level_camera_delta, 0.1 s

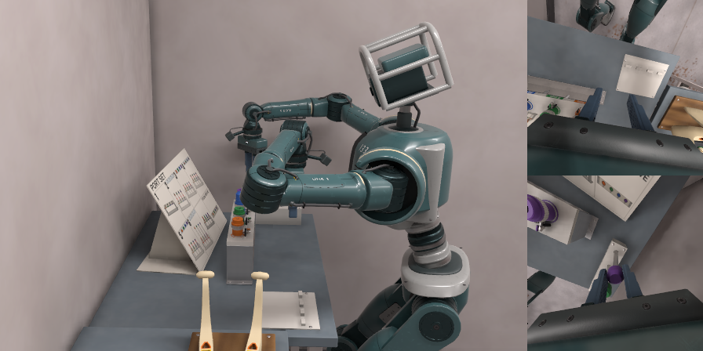R -29 576 1918, 1 100 -1, -63 1 77, 27. L 86 530 1422, 1 100 0, -1 0 -100, 45. Base. Camera 1525, 1 29 96, 100 -2 0

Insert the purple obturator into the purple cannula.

R499457499500500500490 L500500500 B500500500
